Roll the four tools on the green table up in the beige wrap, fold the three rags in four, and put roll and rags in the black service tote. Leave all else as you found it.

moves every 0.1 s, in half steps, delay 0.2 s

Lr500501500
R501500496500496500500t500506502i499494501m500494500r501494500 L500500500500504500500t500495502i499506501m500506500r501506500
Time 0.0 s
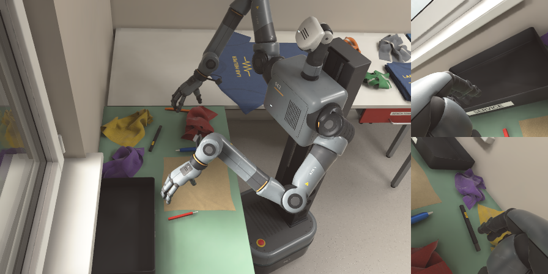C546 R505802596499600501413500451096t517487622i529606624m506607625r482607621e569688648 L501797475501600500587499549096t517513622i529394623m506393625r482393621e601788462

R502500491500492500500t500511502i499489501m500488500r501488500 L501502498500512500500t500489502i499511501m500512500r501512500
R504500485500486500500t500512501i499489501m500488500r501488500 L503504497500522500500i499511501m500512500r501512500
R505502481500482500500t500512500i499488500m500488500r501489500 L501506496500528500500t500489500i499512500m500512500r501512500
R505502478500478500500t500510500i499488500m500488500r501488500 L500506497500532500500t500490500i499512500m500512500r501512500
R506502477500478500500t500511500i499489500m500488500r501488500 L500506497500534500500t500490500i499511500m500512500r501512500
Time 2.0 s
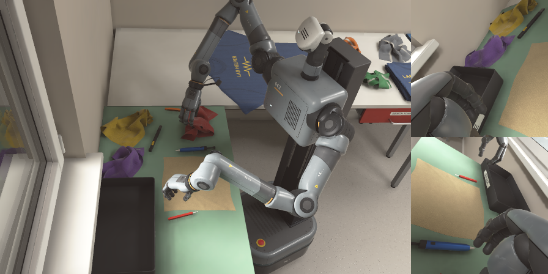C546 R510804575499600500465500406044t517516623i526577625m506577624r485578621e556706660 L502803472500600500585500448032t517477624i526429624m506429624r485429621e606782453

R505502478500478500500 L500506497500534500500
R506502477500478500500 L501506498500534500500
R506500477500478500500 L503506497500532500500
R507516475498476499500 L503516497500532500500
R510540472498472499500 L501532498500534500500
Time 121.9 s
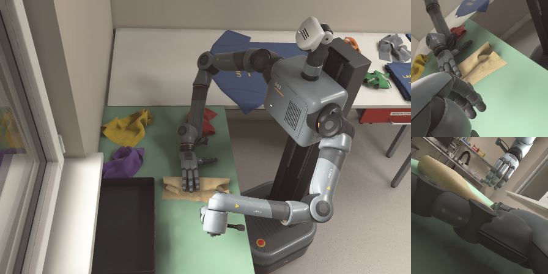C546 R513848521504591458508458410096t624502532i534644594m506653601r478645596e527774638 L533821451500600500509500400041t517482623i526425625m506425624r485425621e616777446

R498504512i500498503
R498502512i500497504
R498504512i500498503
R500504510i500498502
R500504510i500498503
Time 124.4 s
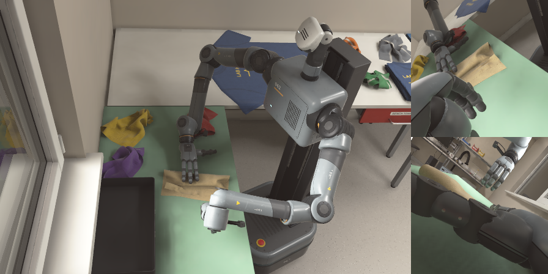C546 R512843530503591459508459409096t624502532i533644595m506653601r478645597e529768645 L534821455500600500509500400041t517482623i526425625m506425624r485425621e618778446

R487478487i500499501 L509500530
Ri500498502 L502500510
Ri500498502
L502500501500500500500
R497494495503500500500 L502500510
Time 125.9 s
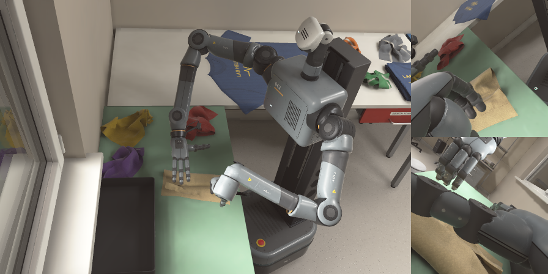C546 R502824518502597477508477403096t624502532i533643596m506653601r478645597e514739627 L543820484500600500509500400041t517482623i526425625m506425624r485425621e627785448

R469482456524510502500 L519510549
R474484466520508501500 L515506541
R482488475514504501500 L510504529
R492494488 L506502515
hold
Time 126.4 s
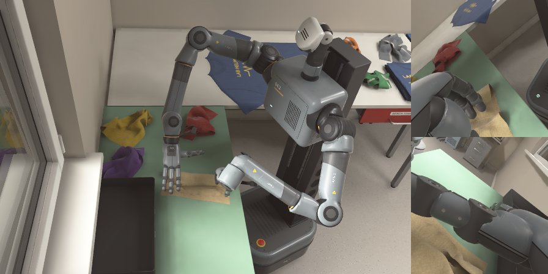C546 R494819508501600497501497400096t624502532i533643596m506653601r478645597e512721603 L548822498500600500509500400041t517482623i526425625m506425624r485425621e630788450

hold
hold
hold
Rt498495509i500497504m500499501
Rt485486540i499489512m500490509r500496505
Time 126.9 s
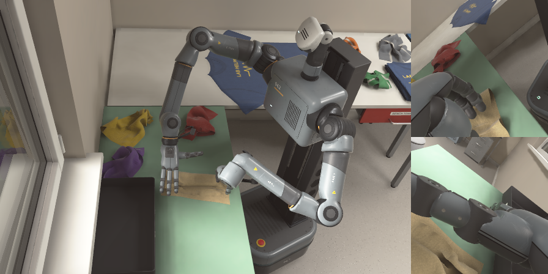C546 R493818506500600500501500400096t624502532i533643596m506653601r478645597e512719599 L548822500500600500509500400041t517482623i526425625m506425624r485425621e630789451

Rt462481564i497475522m500479517r502486513
Rt433485570i497474520m500466519r503475519
Rt409498552i497475515m500470513r503476516
R500500500t431505527i498484508m500478507r502479511
Rt461507509m500487503r501485506
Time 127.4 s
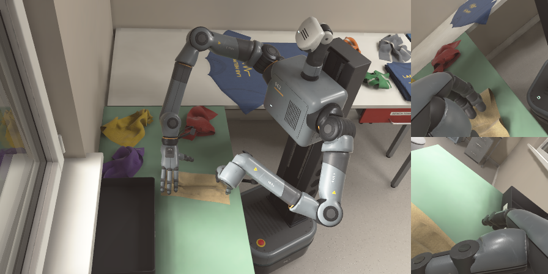C546 R493818506500600500501500400096t575480605i530618618m506625620r480626612e512719599 L548822500500600500509500400041t517482623i526425625m506425624r485425621e630789451

hold
Rt494501500
Rt507507502i500504498m500501500
Rt539533500i501512494m500512498r500505499
Rt558563484i503526484m500526492r499515494
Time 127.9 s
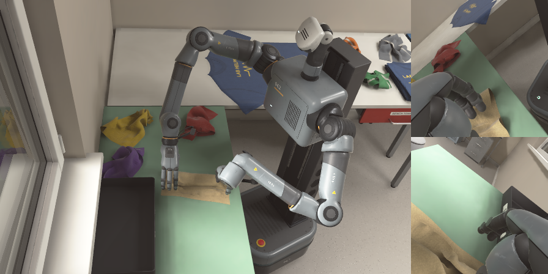C546 R493818506500600500501500400096t519487622i529606623m506607625r482607621e512719599 L548822500500600500509500400041t517482623i526425625m506425624r485425621e630789451

Rt546586464i504531477m500536483r497526486
Rt503588453i503522482m500528484r497529480
Rt481560465m500515489
Ri501505494m500509491r499512489
Rt490508496m500506494
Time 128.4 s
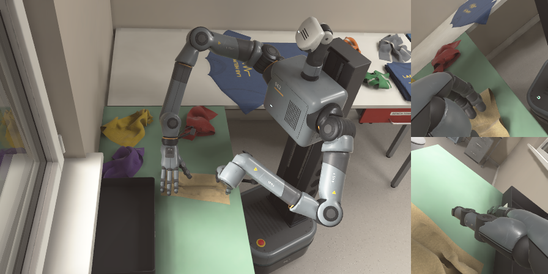C546 R493818506500600500501500400040t577586583i533639601m506646609r479637605e512719599 L548822500500600500509500400041t517482623i526425625m506425624r485425621e630789451

Rt507497498
Rt522488497
Rt524486496
Rt521486495
Rt519485495
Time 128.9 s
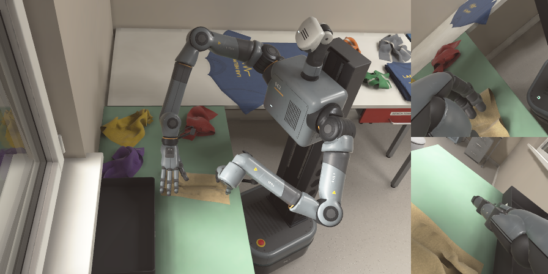C546 R493818506500600500501500400033t569598574i533642597m506653602r478644597e512719599 L548822500500600500509500400041t517482623i526425625m506425624r485425621e630789451

Rt517485495
Rt514485495
Rt515482493
Rt516477490
Rt516473488
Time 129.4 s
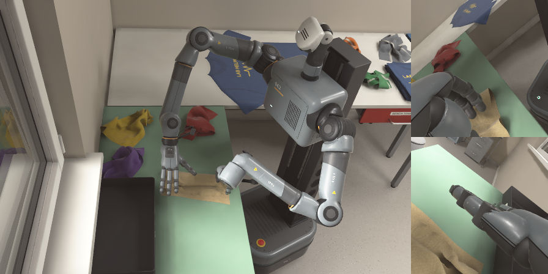C546 R493818506500600500501500400057t601574566i533643596m506653602r478644597e512719599 L548822500500600500509500400041t517482623i526425625m506425624r485425621e630789451

Rt514472488
Rt511471487
Rt507470486
Rt503472486 Lt500498500i500502500m500501500r500502500
R506504505497500500500t501475487 L494500498t500492500i499508500m500507500r501508500
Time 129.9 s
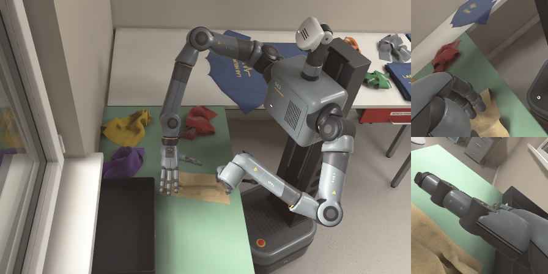C546 R493818506500600500501500400096t623534549i533643596m506653602r478644597e512719599 L548822500500600500509500400041t517482623i526425625m506425624r485425621e630789451

R513508513494498501500t499480490 L488500495502502501500t500488500i499513500m500512500r501513500
R518512522490496500500 L481500492503506500500t500489500i499513500m500512500r501513500
R523514529486494499500 L476500488503508500500t500490500i499507500m500511500r501506499
R526518532484494497500 L472502487504506501500t500495500i499506499m500505500r500506499
R529518531484494500500 L472502487504506501500t500497500m500504500
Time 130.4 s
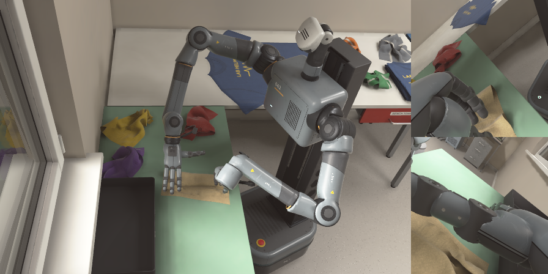C546 R496820509500600494503494400096t624502533i533643596m506653602r478644597e511722604 L545822498500600501506501400017t517470623i525438625m506437625r486438622e628789451

R529518531484496500500 L473502486503506500500t500501500i500502500m500501500
R527516530484494500500 L473502486503508500500t500494498i500504499m500502499
R527518527486496499500 L475504490504508501500t500498500i500501500m500501500
R529522524484498497500 L475506493503506503500t500495499i500502499m500502499
R531524523483498499500 L477508494502506501500t501491497i500504498m500503499
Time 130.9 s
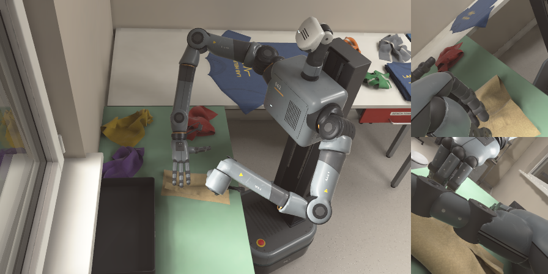C546 R503825517501598480508480402096t624501532i533643596m506653602r478644597e513736623 L538823494500600505499505400006t517465623i524443624m506442624r486442621e620788452

R532524521483498499500 L478508495501506498500t500501501i500499501m500500501
R533522519484500497500 L480510496503506500500m500499501
R533524519486500499500 L478510498502506501500
R532526518486500499500 L480510496502506501500i500499500
R530526514486500499500 L480510496503506500500
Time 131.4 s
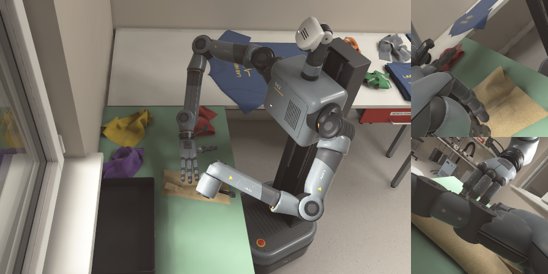C546 R512831523503594466508466406096t624501532i533643596m506653602r478644597e520753638 L532825493500600508494508400005t517464623i524443625m506443625r486442621e613787454

R529530503490498500500 L484516497
R511538493 L493522499r500499501
R502534488 L498520499m500499500
R502524491 L500514500
R502512494 Lr500499500
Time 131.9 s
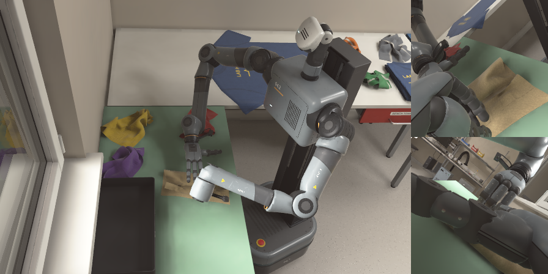C546 R517839524503591458508458410096t624501532i533642597m506653602r478644597e528768644 L528830493501600509490509401006t517465624i524442625m506443625r486442621e609787456

R503504497500500500500
Lm500498501
Lm500497501
L499500502
L499502502
L500504503
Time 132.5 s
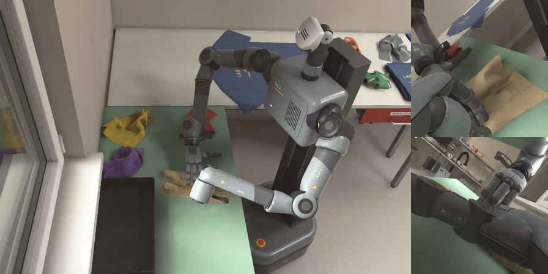C546 R517842524503590458507457410096t624501532i533642597m506653601r478644597e529771643 L528831492501600509490509401006t517465624i524442625m506443624r486442621e609787456

L500506503
L500508503
L500508503m500497500
Rm500501499
hold
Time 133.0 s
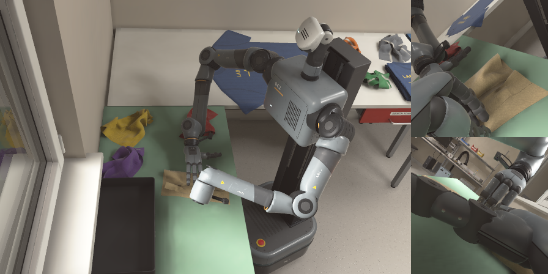C546 R517842524503591458507458410096t624501532i533640599m506652602r478644597e529771643 L528832492501600509490509401006t517465624i524442625m506442625r486442621e609787457

L500504503m500497501
L500506503
hold
hold
L500506503
hold
L500508503t500500499m500498501
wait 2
Lm500498501
hold
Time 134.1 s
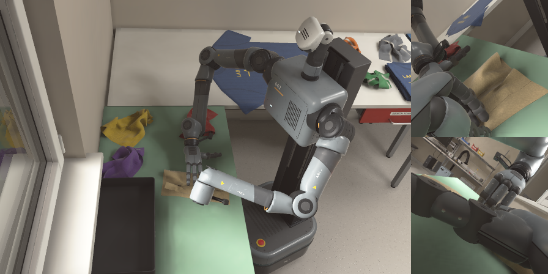C546 R517842524503591458507458409096t624501532i533639600m506652603r478644597e529771643 L528833492500600509490509401007t517465623i524442625m506442625r486441621e609788457

L500500500500500500500
Lt500499501
L500502503496500499500
L503500503
L502496501494502498500m500499501
L503496497494502498500
L502498494494500501500t500501500m500499500
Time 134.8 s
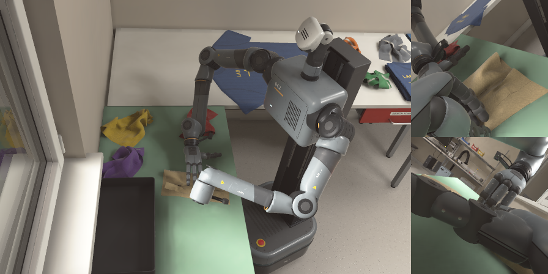C546 R517842524503591458507458409096t624501532i533640600m506652603r478644597e529771643 L528833492500600508490508401006t517464624i524442625m506442625r486441621e609787457

L504502493494498501500
L504502495m500500499
L503504497497500500500
hold
Lm500501500
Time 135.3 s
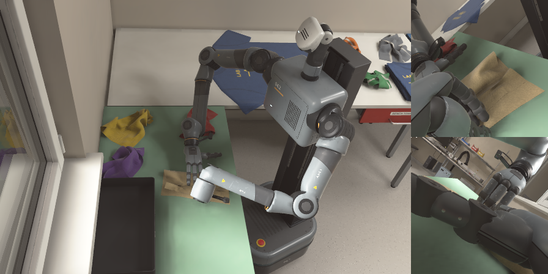C546 R517842523503591458508458410096t624501532i533641598m506653602r478644597e529771642 L529832491500600504490504401007t517465624i524442625m506441625r486441621e609787456

hold
hold
L500502500
L500506500
L500508500
L500510500
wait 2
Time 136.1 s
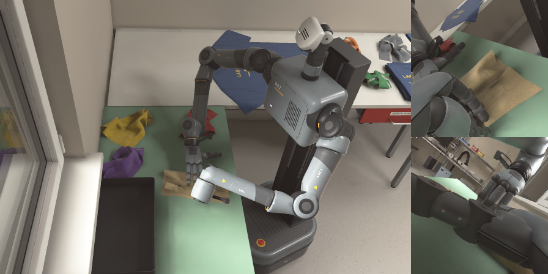C546 R517842523503591458508458410096t624501532i533642597m506653602r478644597e529771642 L529833491500600503490503401006t517465624i524442625m506442625r486441621e609787456

L502508501t499500500
hold
hold
hold
Lm500499500
Lt499501500
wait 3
R497506500 L499508502
R497510500
R499512502
R499510502500498500500
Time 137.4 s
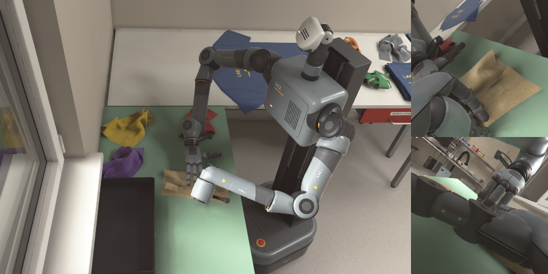C546 R517842523503591458508458410096t624501532i533642597m506653602r478644597e529771642 L529833491500600503490503401006t517465623i524442625m506442625r486441621e609787456

R499510502
R497510500
R497512500 Lm500501500
R498510499
R500510500
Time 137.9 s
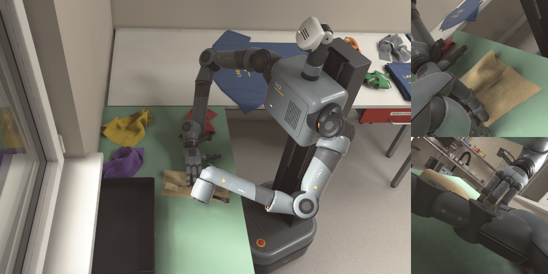C546 R517845524504591458509458410096t624501532i533642597m506653602r478644597e529773642 L529833491500600503490503401006t517465623i524442625m506441625r486441621e609787456

R498510499
R498510499
R500510500
hold
R499504502
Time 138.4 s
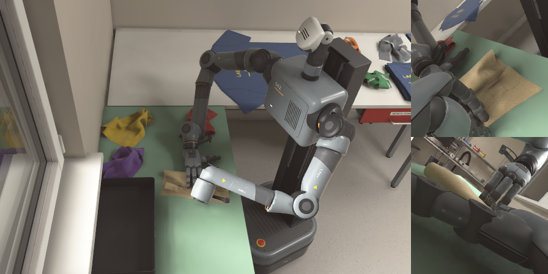C546 R517848524504591458509458410096t624501532i533643596m506653602r478644597e530775641 L529833491500600503490503401006t517465623i524442625m506442625r486441621e609787456

R498500499
hold
R500502500
hold
hold
hold
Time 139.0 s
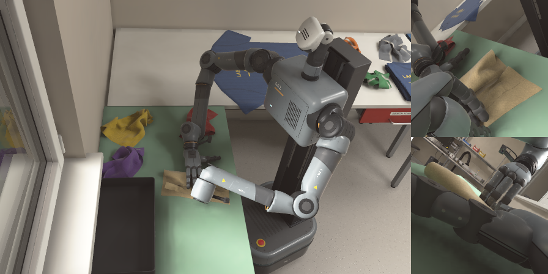C546 R517848524504591458509458410096t624501532i533643596m506653602r478644597e530775641 L529833491500600503490503401006t517465623i524442625m506442625r486441621e609787456

R499502502
R498502506500502500500
R498504509
R500504510 Lt498500501
R498504509500502500500
R498504509 L500510500
R498504509 L500510500
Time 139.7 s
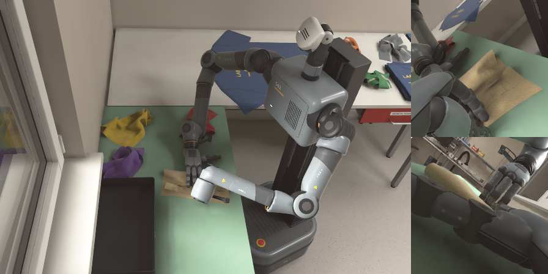C546 R517848525503590457508457410096t624501532i533644595m506653602r478645597e531775643 L529833491500600503490503401006t517465624i524442625m506442625r486441621e609787456

R497504510503502500500 Lt498501500
R497504510 L499508502501500498500
R497504510501502498500 Lt498501499
R500504510500502500500
R500504510 L500508500
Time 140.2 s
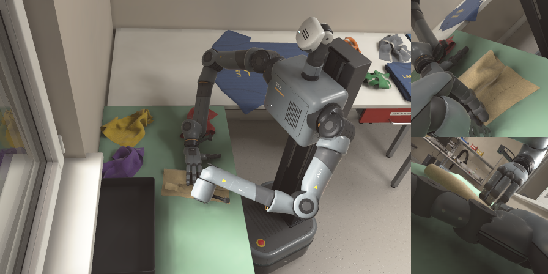C546 R517848528503591458506458410096t624501532i533644595m506653602r478645596e532775645 L529833491500600502490502401005t517464624i524442625m506442625r486441621e609787456

R498504509503502500500 Lt499501500
R497504510501504498500 L500508500
R497504510
R498504512 L500510500t500501500
R500506510502502501500
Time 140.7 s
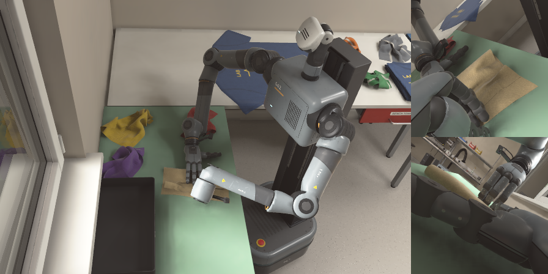C546 R517848530502591458505458410096t624501532i533644595m506653602r478645596e534775647 L529833491500600503490503401006t516464623i524442625m506442625r486441621e609787456

R498506509
R498504509501502498500 Lt500501501
R498504512501502498500 Li500499500
R498504512 Lm500499500
R497506510503502500500
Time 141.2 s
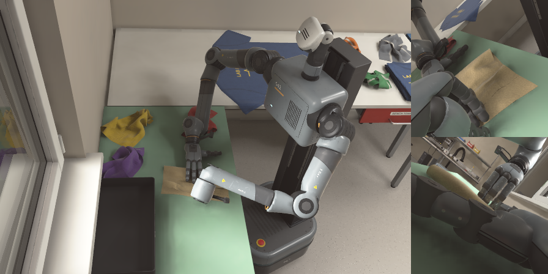C546 R517848532501590457503457410096t624501532i534644594m506653601r478645596e536775649 L529833491500600503490503401006t516465623i524442625m506442625r486441621e609787456

R498506509
R497504510 L500508500t500501501
R498506512500502500500 Li500501500
R498506512 L502510501m500501500
R500504510503504500500 Lt500502500
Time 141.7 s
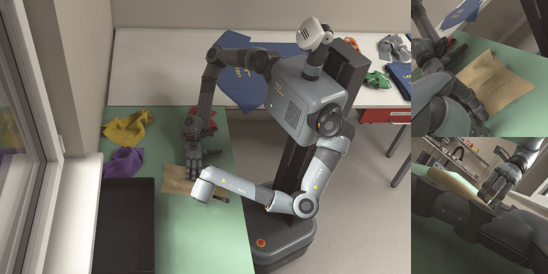C546 R517847534501590457502457410096t624501532i534644594m506653601r478646596e537774651 L529833491500600503490503401006t516464624i525441625m506441625r486441621e609787456

R498504509i500498503
R498504506 L501510498
Ri500497504 Lt501501500
R497506503i500497503
hold
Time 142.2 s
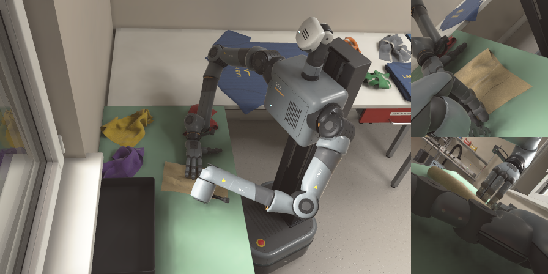C546 R517847537500590457500457410096t624501532i534645594m506653601r478646596e539774653 L529833491500600503490503401006t516465624i524442625m506442625r486441621e609787456

Ri500497504
Ri499495506
Ri499494507
Ri500497504
Ri500497503
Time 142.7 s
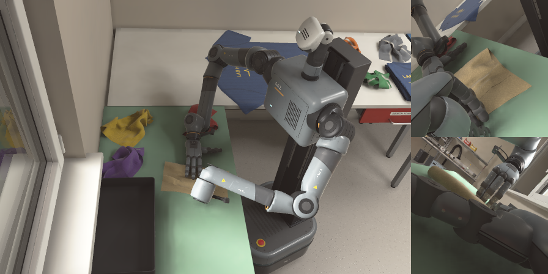C546 R517847537500590457500457410096t624501532i534645594m506653601r478645596e539774653 L529833491500600503490503401006t517464623i524442625m506442625r486441621e609787456

Ri500498503 L500510500
Ri500499500
Ri500498502
Ri500501498 Lt501502501
Ri500503495 L498502499500500500500
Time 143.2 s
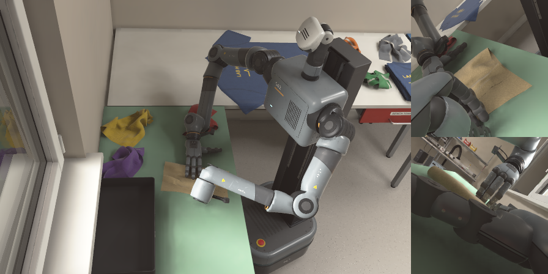C546 R517847537500590457500457410096t624501532i534645594m506653601r478645596e539774653 L529833491500600503490503401006t517464623i524442625m506442625r486441621e609787456

L500502500498500499500
Ri500503495 L503504503497500500500
Ri500503495 L506500505494500501500t500501500
Ri500500499 L507496504491500498500
Ri500499501 L505496507490500500500
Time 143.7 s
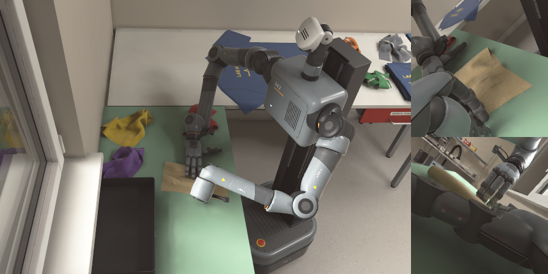C546 R517847537500590457500457410096t624501532i534647591m506653601r478646596e539774653 L529833491500600501490501401007t517466624i524442625m506442625r486441621e609787456

L504496511492500501500t499499500
L505500512492500501500
Ri500502497 L508500512492500501500
Ri500503495 L507502511492500501500
L505504509494500501500
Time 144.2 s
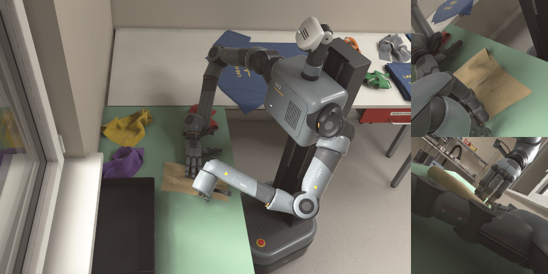C546 R517847537500590457500457410096t624501532i534646592m506653601r478646596e539774653 L530832492500600494490494401007t517466624i524442625m506442625r486441621e610787455

Ri500500499 L503506505497500500500
Ri500499501
L500504500i500499500
hold
Ri500502497
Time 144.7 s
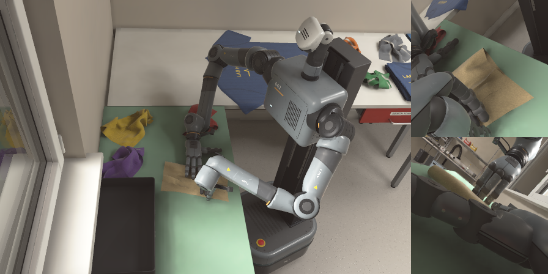C546 R517847537500590457501457410096t624501532i534647592m506653601r478646596e539774653 L532833495499599488490488401006t517465624i524443624m506442625r486441621e611787455

Ri500503495 Li500498501m500499500
hold
Ri500500499
Ri500499501 L498506499i500497501
Ri500499501
L498508499
Ri500502497
Ri500503495 L498510499i500496501
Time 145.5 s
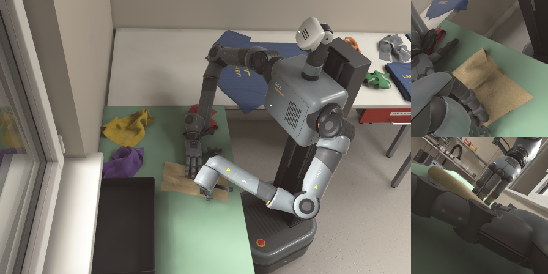C546 R517847537500590457500457410096t624501532i534646592m506653601r478646596e539774653 L532833495499599489490489401006t517465624i524443624m506442624r486441621e610787455

hold
Ri500500499
Ri500499501 L500508497i500495502
hold
L500510497i500494502
Ri500502497
Ri500503495
hold
Ri500500499 Li501493502
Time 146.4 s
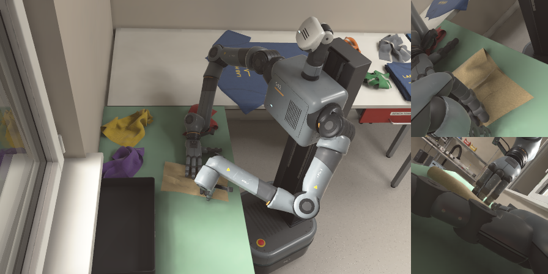C546 R517847537500590457500457410096t624501532i534646592m506653601r478646596e539774653 L531833495499599489490489401006t517465624i524443624m506442624r486441621e610787455

Ri500499501
hold
L500510500
Ri500502497 Li501492502
R498500499500500500500i500503495
hold
R500496500503500500500i500501499
R500488500504500498500i500500501 Li501491502
R501482498504502498500i500499501
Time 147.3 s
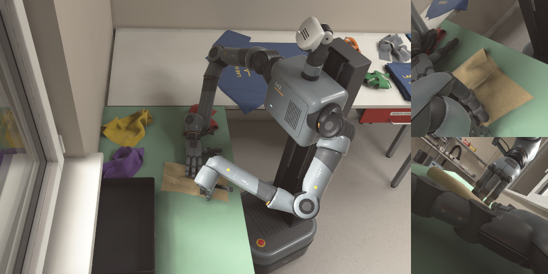C546 R517847537500590457500457410096t624501532i534647591m506653601r478645596e540774653 L531833495499599489490489401006t517465624i524443624m506442624r486441621e610787455

R502480491i500498502
R501488493500502500500
Ri500502497 Li501491503
R500500500
hold
